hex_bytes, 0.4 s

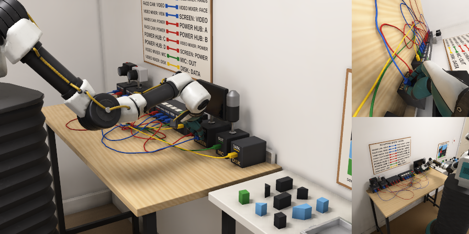R 67 553 1493, 43 85 29, -57 1 82, 5, tips 18 34 123, 15 62 125, 7 45 63, -10 43 56, -22 42 51. Base. Camera 600, -1 31 95, 100 3 0

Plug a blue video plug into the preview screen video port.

80A80F6F9800800800D2B80C6BE8437F094A8458007F98208017F28148067F180F8047FF800
